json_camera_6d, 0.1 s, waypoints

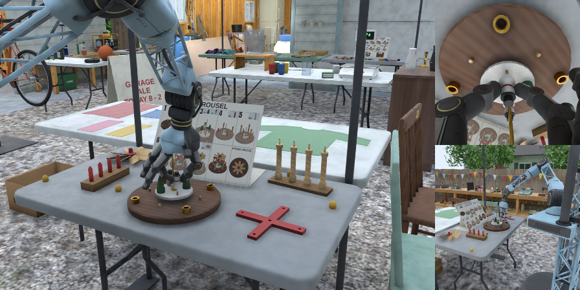R -122 97 1256, -11 86 50, -96 3 -26, 16, tips 0 -20 176, 30 98 175, 0 19 178, -30 98 175. Base. Camera 578, -1 -95 -30
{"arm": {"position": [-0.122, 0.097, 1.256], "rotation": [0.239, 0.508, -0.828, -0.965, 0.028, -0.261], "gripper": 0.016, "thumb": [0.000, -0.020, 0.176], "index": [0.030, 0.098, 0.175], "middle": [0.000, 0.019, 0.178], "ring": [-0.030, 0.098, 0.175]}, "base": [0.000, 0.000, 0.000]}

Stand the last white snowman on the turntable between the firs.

{"arm": {"position": [-0.123, 0.109, 1.259], "rotation": [0.234, 0.506, -0.830, -0.966, 0.028, -0.255], "gripper": 0.001, "thumb": [0.000, -0.016, 0.174], "index": [0.030, 0.101, 0.173], "middle": [0.000, 0.012, 0.176], "ring": [-0.030, 0.101, 0.173]}, "base": [0.000, 0.000, 0.000]}
